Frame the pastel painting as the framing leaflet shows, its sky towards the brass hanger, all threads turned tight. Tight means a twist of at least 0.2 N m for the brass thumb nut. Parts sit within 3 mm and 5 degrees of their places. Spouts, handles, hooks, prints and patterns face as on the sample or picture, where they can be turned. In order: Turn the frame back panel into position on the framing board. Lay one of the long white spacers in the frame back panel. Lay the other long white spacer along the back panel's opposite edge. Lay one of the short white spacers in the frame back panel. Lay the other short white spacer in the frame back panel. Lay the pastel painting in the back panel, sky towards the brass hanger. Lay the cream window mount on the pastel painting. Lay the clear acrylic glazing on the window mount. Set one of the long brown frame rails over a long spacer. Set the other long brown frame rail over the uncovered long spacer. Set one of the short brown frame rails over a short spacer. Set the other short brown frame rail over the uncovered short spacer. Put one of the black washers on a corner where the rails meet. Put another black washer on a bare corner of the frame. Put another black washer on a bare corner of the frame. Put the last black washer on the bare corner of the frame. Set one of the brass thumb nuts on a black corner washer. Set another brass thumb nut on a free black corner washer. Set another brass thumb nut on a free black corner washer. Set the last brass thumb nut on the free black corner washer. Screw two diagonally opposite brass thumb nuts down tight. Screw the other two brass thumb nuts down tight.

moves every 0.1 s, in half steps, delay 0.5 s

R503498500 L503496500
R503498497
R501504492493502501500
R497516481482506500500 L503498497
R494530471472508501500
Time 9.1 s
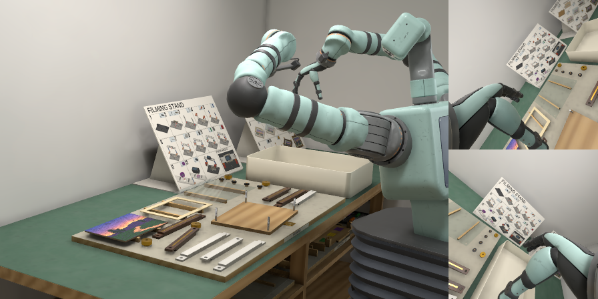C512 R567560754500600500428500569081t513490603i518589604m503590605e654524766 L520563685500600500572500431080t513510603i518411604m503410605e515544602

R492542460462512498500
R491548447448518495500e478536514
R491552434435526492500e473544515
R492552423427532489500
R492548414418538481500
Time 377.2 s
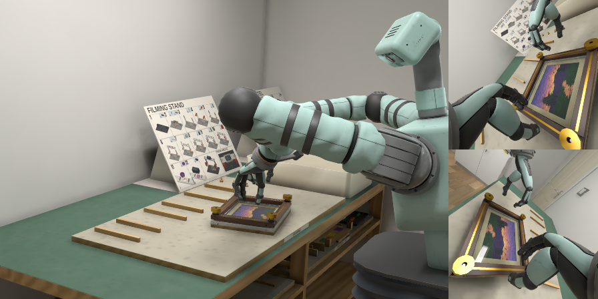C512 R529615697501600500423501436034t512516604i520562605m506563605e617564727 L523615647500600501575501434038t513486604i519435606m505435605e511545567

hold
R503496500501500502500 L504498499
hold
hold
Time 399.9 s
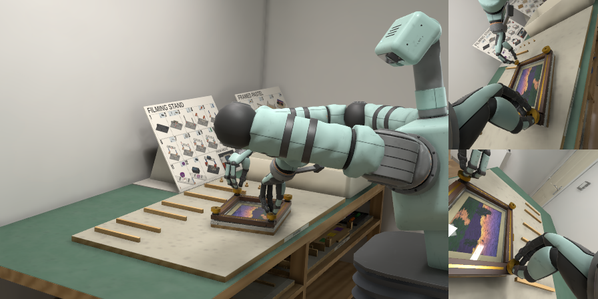C512 R514621702501600500427501432008t512529604i520550606m505549606e602571719 L535621643501600500562499421008t513472604i520450605m505451605e509553565

R503506500500608500500 L499504496500608500500i501501501
R503504500500604500500 L499506496500606500500
R503504497498596501500i500501500 L499506496499598498500
R503506497498590501500i500501500 L499506498499592498500
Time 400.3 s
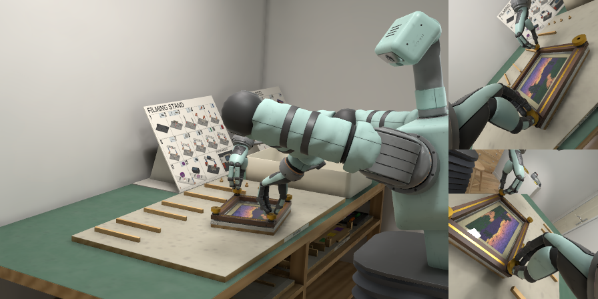C512 R514621701500600500452500413008t512528604i520549605m505549605e595574714 L535621643500600500583500444008t513471604i520450605m505451605e512550574

R503504500500590500500 L496506501500588500500e496520493
R503504500500590500500i500501500 L494506502500588500500i500499500
R502504499501596502500 L497506500500594500500
R502504499501602502500 L497506500502602499500
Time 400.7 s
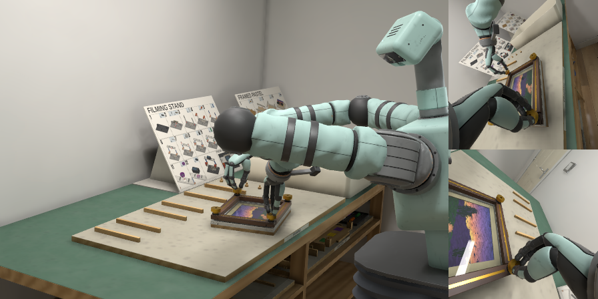C512 R514621701501600501405501470008t512529604i520549605m505550605e606564722 L535621643499600500521500402008t513472605i520450606m505451605e508555556

R502504499500606500500e431482441 L500504500502608499500
R502504499500606500500i500501501 L500504500500608500500
R503498497501576502500 L501500502500576500500i500499500
R503494497 L500494503
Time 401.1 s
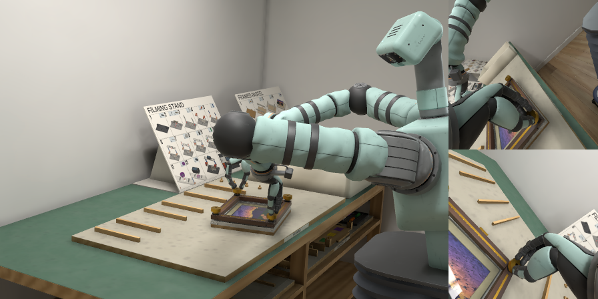C512 R514621701501600500407501537009t512529604i520550605m505550605e602556719 L535621643500600499455499411008t513471605i520451606m505451605e508558555

R504492499500474500500 L501492502501474502500i500498500
R504494499500426500500 L503494500501426502500i500499500
R504494499500400500500i500499500e563518562 L503494497501400502500i499500500e493472430
R504496499498394501500 L503496497501394502500i500501500
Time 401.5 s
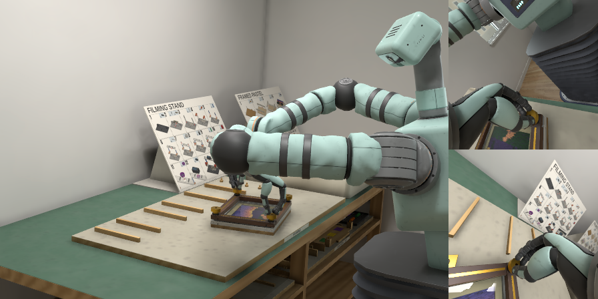C512 R514621701501600500461501592008t512529604i520549605m505549605e589552707 L535621642500600499405500469008t513472605i520451605m505451605e508568567

R504498499498398501500 L502496499501398502500
R503498500498404501500 L500498500502406499500
R501498502498408501500 L502498499502410499500
R500498500498412501500 L504498499500412500500e500494503
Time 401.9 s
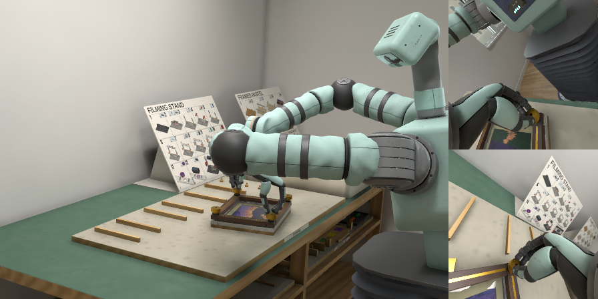C512 R514621701501600500449500586009t512529604i520550606m505550605e591553710 L535621643500600499410499456009t513472605i520450605m505451605e508567564

R500496500498412501500 L503496500501410502500
R500498500498404501500 L498496501503402500500
R502498499498396501500 L498496501503396500500
R503498497498394501500 L500496503501394502500
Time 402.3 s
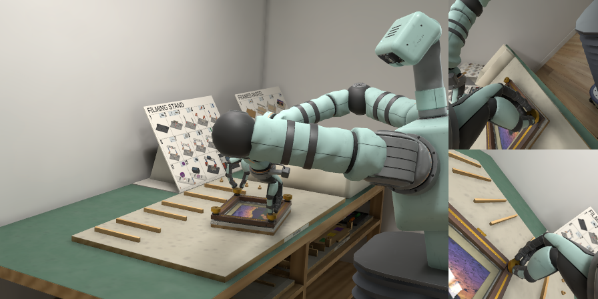C512 R514621701502600501404501526008t512529604i520549606m505550605e604557720 L535621643499600499465499406008t513472605i520450605m505451605e508555554

R502498496498396501500 L500496500500396503500
R502502496498432501500 L500502500500432503500
R503506495500480500500 L502508499500480503500
R502506496504538499500 L502506496498536501500
